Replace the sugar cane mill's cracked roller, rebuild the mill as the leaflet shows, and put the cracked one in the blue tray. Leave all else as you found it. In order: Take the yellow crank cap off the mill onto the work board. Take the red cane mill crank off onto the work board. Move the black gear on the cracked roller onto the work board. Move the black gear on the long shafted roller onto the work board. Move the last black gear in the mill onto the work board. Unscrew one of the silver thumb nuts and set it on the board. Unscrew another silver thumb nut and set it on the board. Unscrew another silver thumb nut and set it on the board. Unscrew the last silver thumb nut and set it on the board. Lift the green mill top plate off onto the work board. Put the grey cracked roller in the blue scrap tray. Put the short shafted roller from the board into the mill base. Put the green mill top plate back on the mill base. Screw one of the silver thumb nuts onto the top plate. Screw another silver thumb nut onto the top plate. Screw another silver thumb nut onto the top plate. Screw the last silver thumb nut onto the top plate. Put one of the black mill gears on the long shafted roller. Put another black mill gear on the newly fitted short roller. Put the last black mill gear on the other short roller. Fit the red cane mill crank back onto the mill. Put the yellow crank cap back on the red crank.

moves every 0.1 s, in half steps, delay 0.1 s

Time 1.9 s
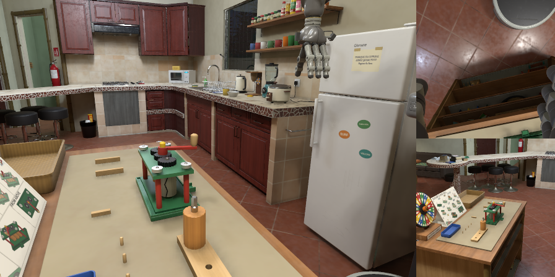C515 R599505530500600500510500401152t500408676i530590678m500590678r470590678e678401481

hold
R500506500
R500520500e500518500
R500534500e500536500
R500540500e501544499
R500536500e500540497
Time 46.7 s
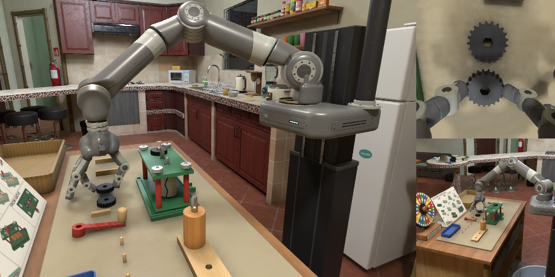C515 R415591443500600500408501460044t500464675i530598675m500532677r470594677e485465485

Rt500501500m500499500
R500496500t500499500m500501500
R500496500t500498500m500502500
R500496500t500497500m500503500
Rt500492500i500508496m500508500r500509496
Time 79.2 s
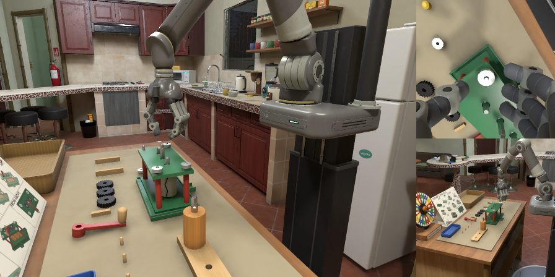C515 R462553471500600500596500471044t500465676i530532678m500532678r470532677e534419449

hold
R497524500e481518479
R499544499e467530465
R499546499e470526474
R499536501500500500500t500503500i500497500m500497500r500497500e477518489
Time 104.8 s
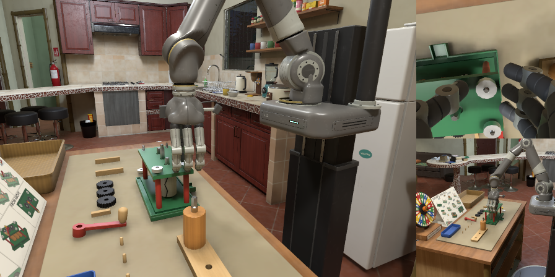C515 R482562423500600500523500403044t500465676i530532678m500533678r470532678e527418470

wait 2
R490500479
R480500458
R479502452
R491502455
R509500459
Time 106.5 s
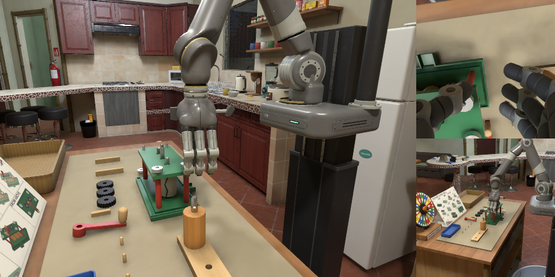C515 R490562417500600500523500403039t500470675i530532678m500533678r470532678e529417466

R453500511t500493501
R455500492
R463500478
R478500468
R491500461t500502500
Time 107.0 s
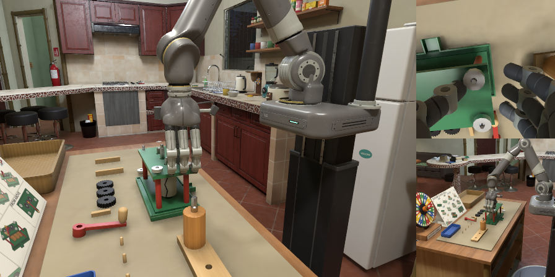C515 R480562417501600500523500403048t500461676i530532678m500533678r470532678e525420467

R506500459
R523500464t500505500
R538500475
R548500491t500506499
R551500510
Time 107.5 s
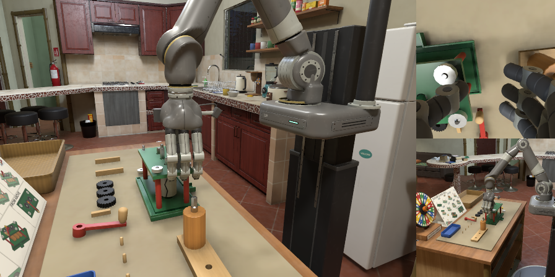C515 R483562408500600500524500403043t500466676i530532678m500533678r470532678e524421463

R540500525
R525502535t500498500
R509500539
R494500541t500496501
R477500539500500500500t500494501
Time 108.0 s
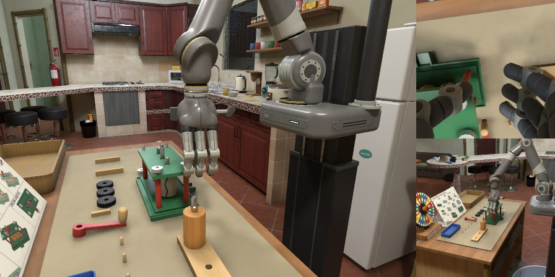C515 R491562415500600500523500403039t500470675i530532678m500533678r470532678e529417465

R462500527t500493502
R453500511t500493502
R456502491t500496501
R463502478
R477500466t500501500
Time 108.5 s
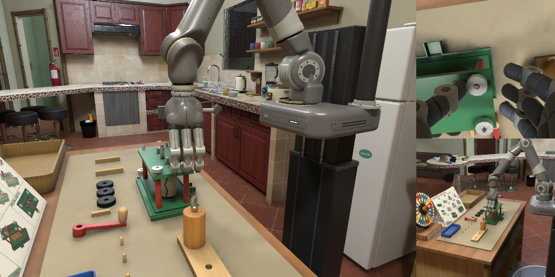C515 R481562419500600500523500403047t500462677i530532678m500533678r470532678e526418468

R491498461
R508500460t500504499
R522500466
R536500477t500506499
R548500491t500505499
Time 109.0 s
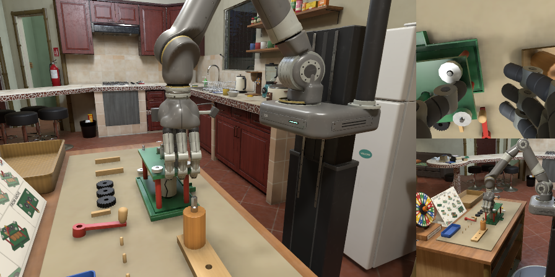C515 R480561409500600500524500403046t500463676i530532678m500533678r470532678e523421463

R551500510t500503499
R540500525
R523500536t500498500
R509500539t500497501
R494500541t500495502
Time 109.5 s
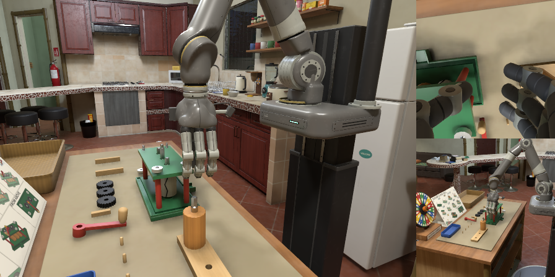C515 R490561413500600500524500403039t500470674i530532678m500533678r470532678e529417464

R478500537t500493502
R462500527t500493502
R456500513t500494502e478510515
R470502502t500496501
Rt500499500
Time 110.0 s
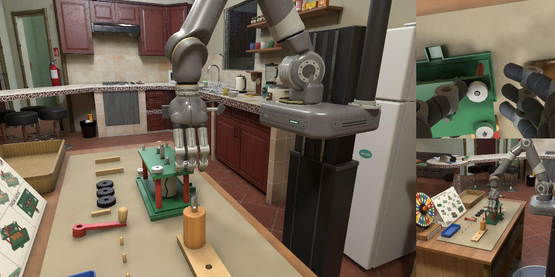C515 R484561420500600500523500403046t500463677i530532678m500533678r470532678e528418468

R500500500t500502499
Rt500503499
R496500499
R486498489
R474498478t500502500
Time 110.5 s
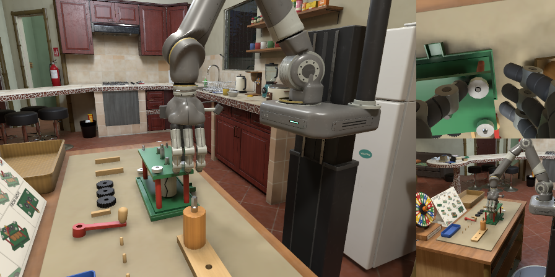C515 R483561420500600500523500403045t500464676i530532678m500533678r470532678e527418469

R477500466
R489500459t500504499
R509500459t500505499
R523500464t500505499
R538500475t500505499
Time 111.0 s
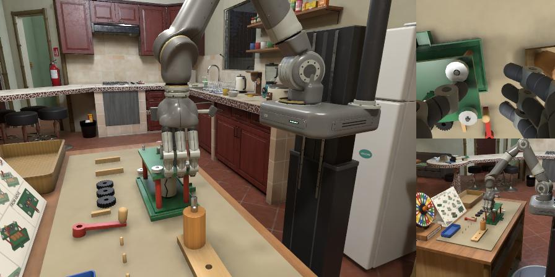C515 R479561411500600500524500403045t500464676i530532678m500533678r470532678e523421465

R547500492t500504499
R547500509
R536500523
R522502532t500498501
R508500538t500496501
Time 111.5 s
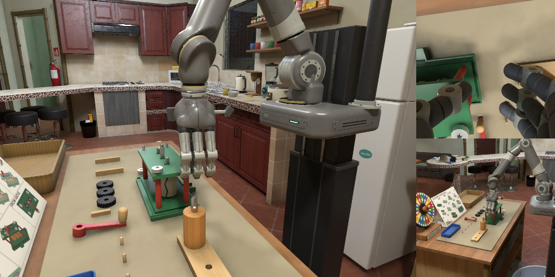C515 R490561411500600500523500403039t500470675i530532678m500533678r470532678e528418464

R494500541
R478500537t500494501
R464500523t500494501
R459500511
R472502509
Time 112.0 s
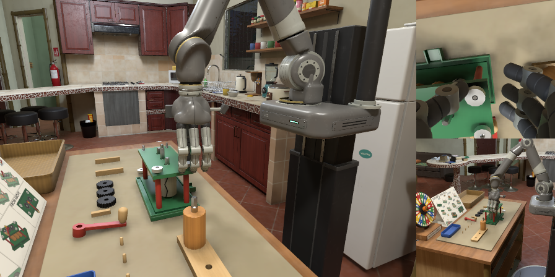C515 R485561420500600500523500403045t500464676i530532678m500533678r470532678e529417468

R489502514i500497500m500497500r500498500
R496500513t500503499i500499500m500498499r500499500
R497498509t500504500i500498500m500497500r500498500
R499500504t500503500m500499500r500499500
Rt500505499i500497500m500497500r500498500
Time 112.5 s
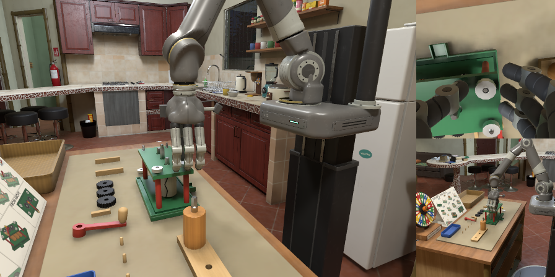C515 R483561423500600500523500403041t500465676i530531678m500530678r470530678e527418469

Rt500501500i500499500m500499500r500500501
Rt500504499i500498500m500498500r500498500
Rt500502500i500497500m500497500r500497500
Rt500511500i500489500m500489500r500489500
Rt500511500r500489500
Rt500510500i500495500m500495500r500495500
Rt500499500
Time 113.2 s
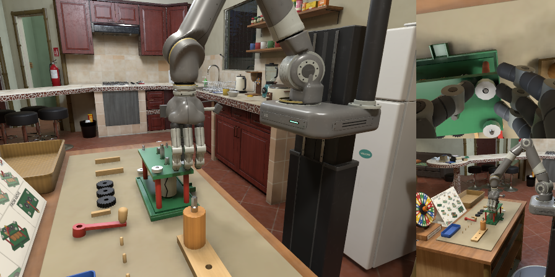C515 R483561423500600500523500403025t500474676i530521678m500523679r470522678e527418470

Rt500502499i500500499m500496499r500500499
Rt500505498i500498499m500494498r500497499
Rt500508497i500496499m500493498r500496499
hold
Rt500508498m500492498r500497500
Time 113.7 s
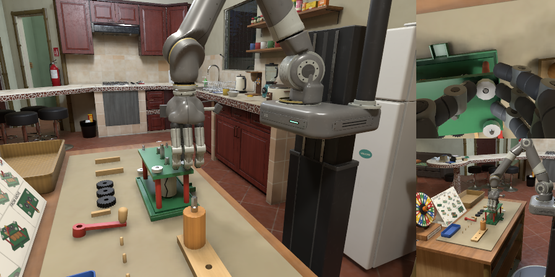C515 R483561423500600500523500403023t500476675i530518677m500523679r470518677e528418470

Rt500507498
hold
R500500500500492500500i500499500m500490497r500499499
R500500500500458500500
R500498500500420500500
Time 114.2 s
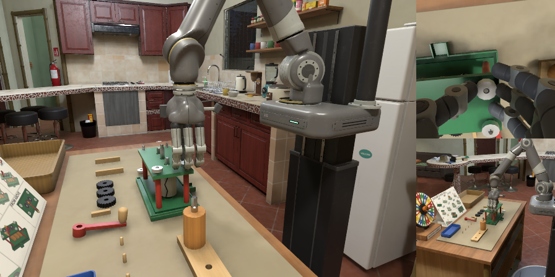C515 R483561423500600500530500405023t500477675i530516677m500523679r470515677e527418470

R499498499500402500500
R499498499500406500500
R500494500500442500500
R501486501500480500500
R503474500
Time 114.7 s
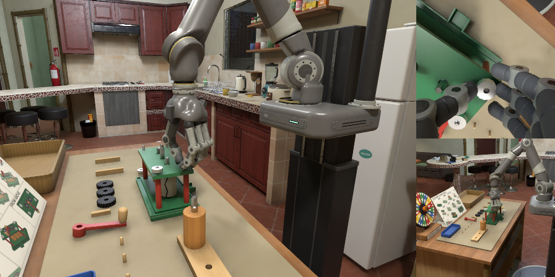C515 R482560423500600500584500446023t500477675i530515677m500523679r470515676e525419475

R506466497500506500500
R525468483500530500500
R546478467500556500500
R560494458500572500500
R562504457500576500500
